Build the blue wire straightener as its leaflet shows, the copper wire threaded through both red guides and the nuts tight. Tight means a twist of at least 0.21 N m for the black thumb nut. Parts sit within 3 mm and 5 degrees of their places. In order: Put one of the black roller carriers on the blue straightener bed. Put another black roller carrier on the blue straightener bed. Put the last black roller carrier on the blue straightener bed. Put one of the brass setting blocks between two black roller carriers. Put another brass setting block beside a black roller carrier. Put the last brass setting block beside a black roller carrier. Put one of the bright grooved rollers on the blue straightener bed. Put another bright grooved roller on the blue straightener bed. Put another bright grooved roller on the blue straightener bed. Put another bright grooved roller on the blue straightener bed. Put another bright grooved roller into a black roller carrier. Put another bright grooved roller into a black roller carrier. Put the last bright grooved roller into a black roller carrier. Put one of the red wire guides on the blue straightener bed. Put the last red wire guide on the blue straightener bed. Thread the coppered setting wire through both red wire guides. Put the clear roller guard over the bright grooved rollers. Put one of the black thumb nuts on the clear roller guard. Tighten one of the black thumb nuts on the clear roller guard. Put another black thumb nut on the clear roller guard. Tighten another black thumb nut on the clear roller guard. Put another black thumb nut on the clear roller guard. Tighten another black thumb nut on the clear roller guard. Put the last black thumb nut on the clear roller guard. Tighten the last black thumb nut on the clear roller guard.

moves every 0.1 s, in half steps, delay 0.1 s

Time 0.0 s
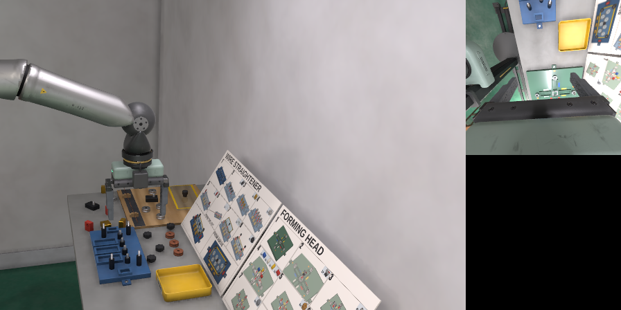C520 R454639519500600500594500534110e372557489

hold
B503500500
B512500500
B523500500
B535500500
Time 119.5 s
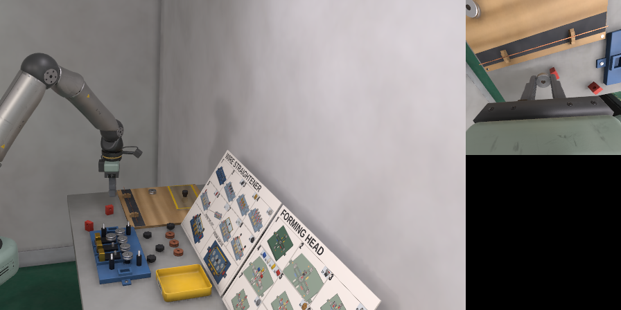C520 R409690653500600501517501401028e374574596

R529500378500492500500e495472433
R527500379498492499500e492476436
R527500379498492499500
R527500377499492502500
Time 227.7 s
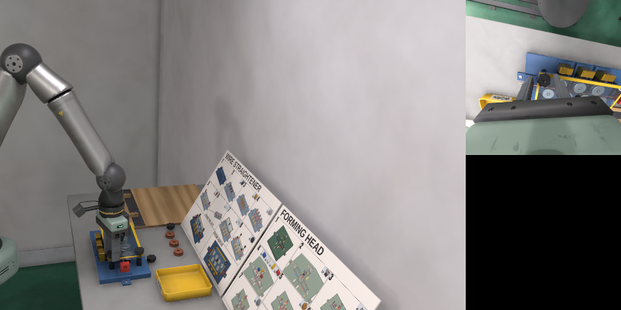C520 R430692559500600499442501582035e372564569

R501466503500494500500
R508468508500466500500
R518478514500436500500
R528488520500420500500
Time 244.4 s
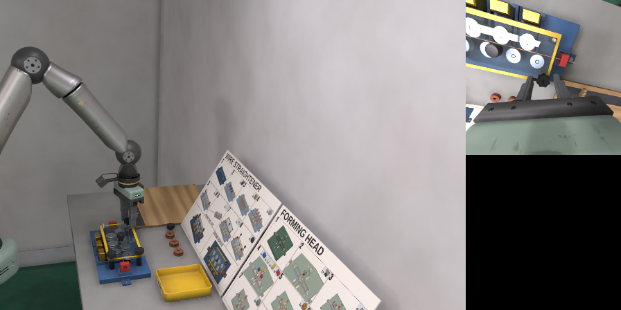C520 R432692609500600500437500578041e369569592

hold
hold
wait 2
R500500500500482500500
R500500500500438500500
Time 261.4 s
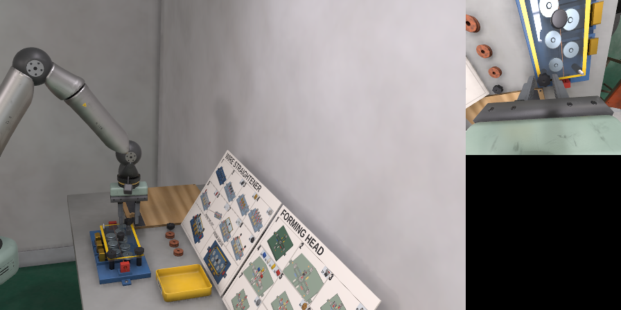C520 R432692609500600500403501475036e373568585

R500480500500496500500
R504466502500488500500
R519468512500470500500
R539478525500452500503e524510495
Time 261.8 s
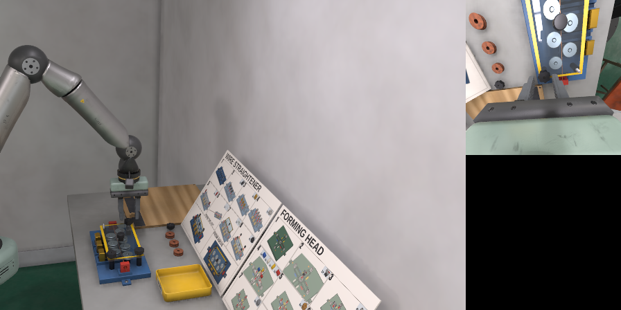C520 R432687610501600500405501468036e371567583

R565490542499434502500e550526506
R583498554500420500500e567542517
R591506562500414500500e573552517
R588510559500414500500
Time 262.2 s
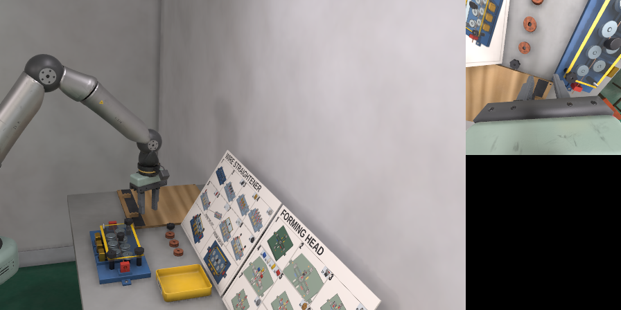C520 R448685620500600500436500424039e381572585

R571528547500414500500
R549548533501418498500
R525552517503436499500
R508544506503458499500
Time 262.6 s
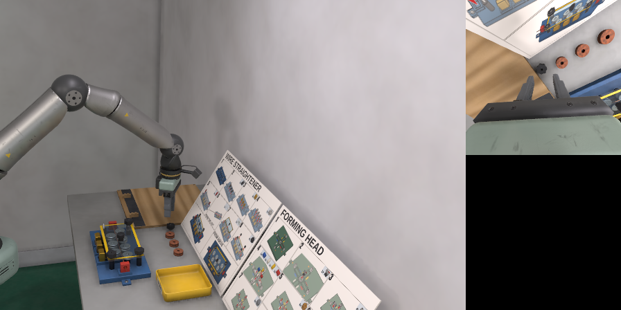C520 R462693629500600500493500400039e396585588

R502526501501478498500
hold
hold
hold
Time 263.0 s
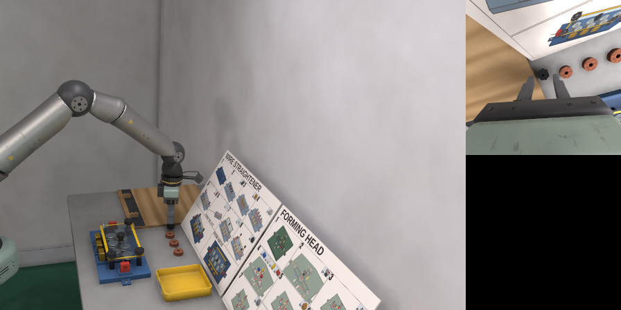C520 R462697629500600500508500400039e399589588

R500514500
R502528501
R502530501
R500520500
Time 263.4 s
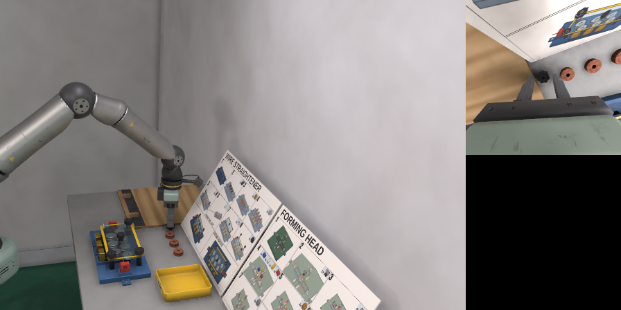C520 R463701629500600500508500400039e400590588

R498510499
hold
R500500500
R500500500500500500474
hold
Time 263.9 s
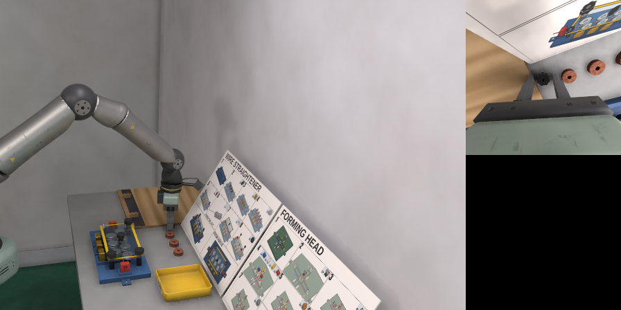C520 R462703629500600500508500400039e401591589

hold
hold
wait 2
R500482500500496500500
R500462500500488500500
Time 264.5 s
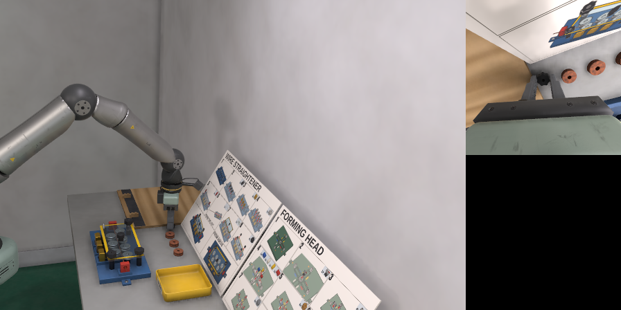C520 R462703629500600500508500400026e401591589

R492440494500462500500
R480428490499438502500
R464432478499426502500
R448448469500422500500e466450447
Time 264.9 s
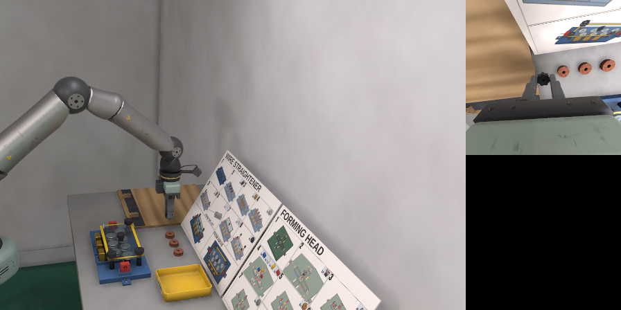C520 R460691628500600500535500406026e397585584

R430468460500422500500
R416484452499422502500
R405494447499420502500
R401498446500422500500
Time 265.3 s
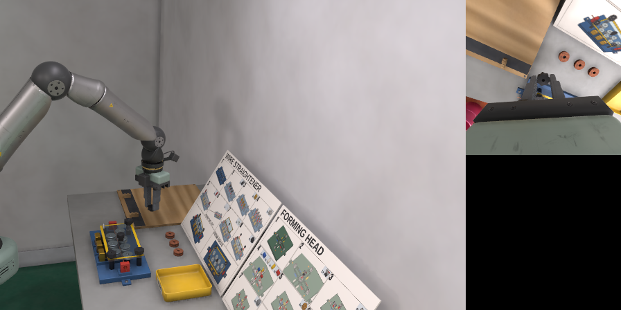C520 R445683620500600500582500443026e387573572

R401500446500422500500
R405502447499424502500
R420502453499434502500
R437504463499446502500
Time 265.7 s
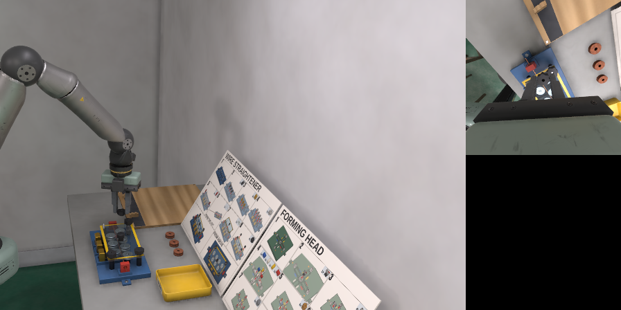C520 R424683608500600500600500500026e373564563

R461512479499460502500
R482518490500474500500
R495514496500486500500
R498504499
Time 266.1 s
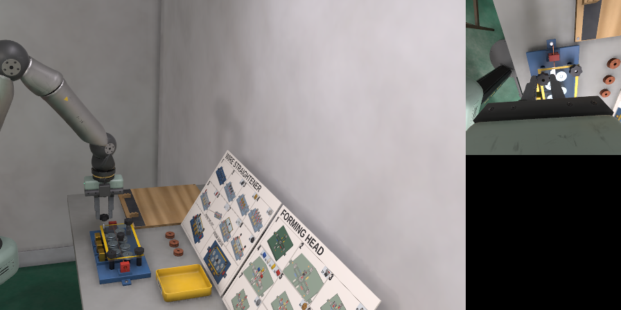C520 R414685602500600500595500532026e368561560

hold
hold
hold
R500504500
R499508502
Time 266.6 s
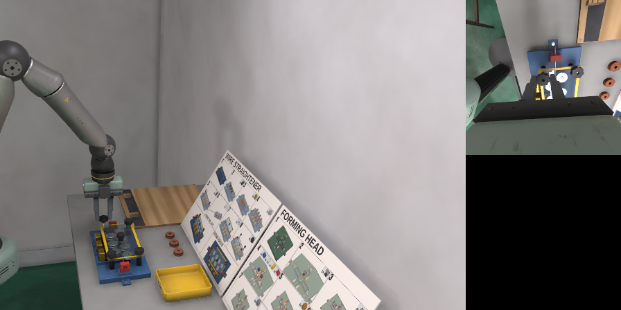C520 R414686602500600500594500534026e368561560

R499510502
R500510500
R500510500
R500508500
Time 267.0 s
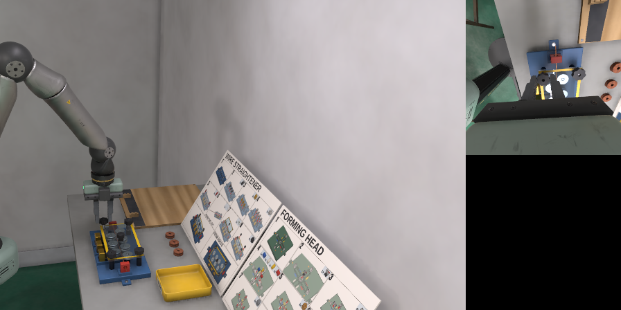C520 R414688602500600500594500534026e370562561

R500508500
R500508500
R500506500
hold
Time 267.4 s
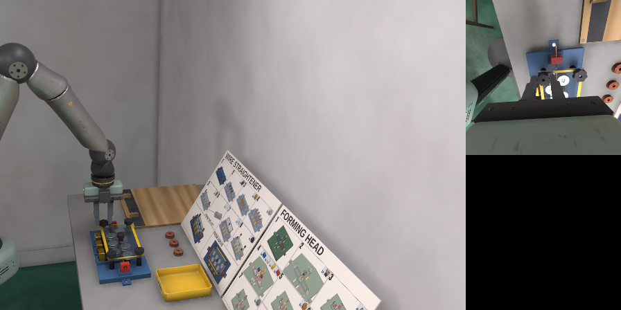C520 R414690602500600500594500534026e371563561

hold
R500502500500548500500e498500504
R500502500500596500500
R499502502500612500500
R499502502500614500500
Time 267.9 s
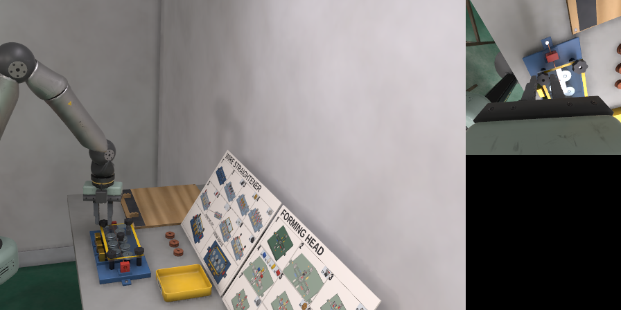C520 R414690602500600500600500498026e370562562

R499502502500614500500
R499500502500614500500
R499502502500614500500
R499502502500614500500
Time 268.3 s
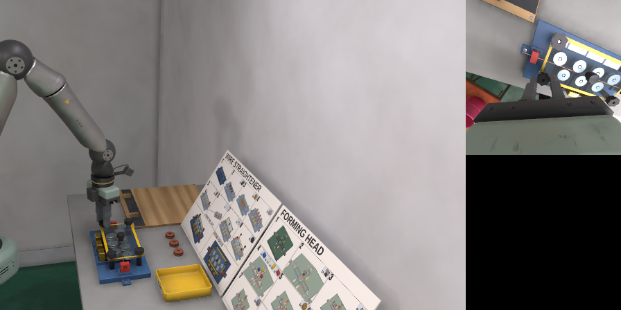C520 R414690602500600500563500422026e367562567

R499502502500612500500e495500513
R499502502500612500500
R501502503500614500500
R501502503500614500500
